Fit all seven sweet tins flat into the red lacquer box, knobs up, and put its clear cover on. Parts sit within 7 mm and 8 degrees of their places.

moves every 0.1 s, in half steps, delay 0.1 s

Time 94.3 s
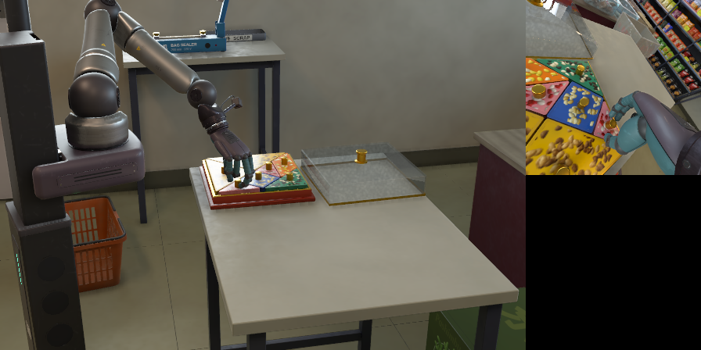C523 R482685673497600503575504433033t513523624i521572625m505572624r490540566l479539560e393588723

R504462500500494500500t501496500
R514458503500490500500i500501500
R537462510500490498500
R560468520500488498500e528498501
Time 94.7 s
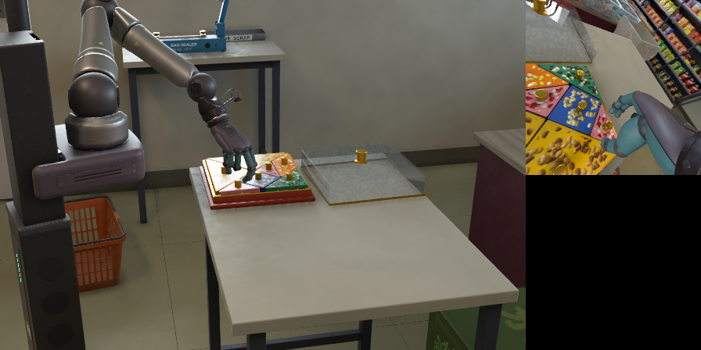C523 R483679674497600503577504436047t515515624i524578625m507578625r490540566l479539560e392584722

R585476530500490498500
R600480538500490500500
R610484539500490500500
R613488541500490498500
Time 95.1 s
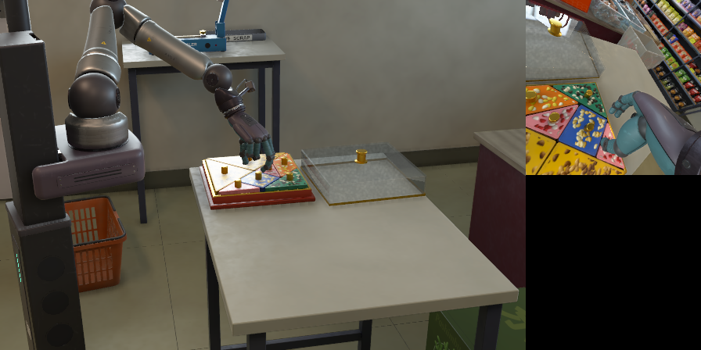C523 R496674679498600502581503441048t515515624i524578625m507578625r490540566l479539560e400585723

R611490541500488498500e577528507
R611490541500488498500e575532505
R611490541500488498500
R612490539500490498500
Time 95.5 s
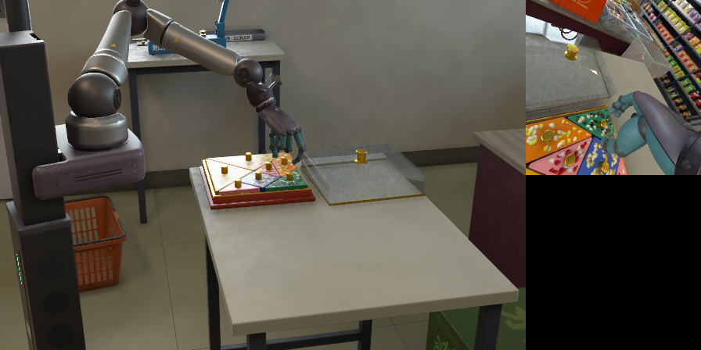C523 R516673687498600501585503447048t515515624i524578625m507578625r490540566l479539560e414589724

R613490541500490498500
R611492541500490498500e583534486
R611492541502490498500e583536482
R608494540502490498500e584540478
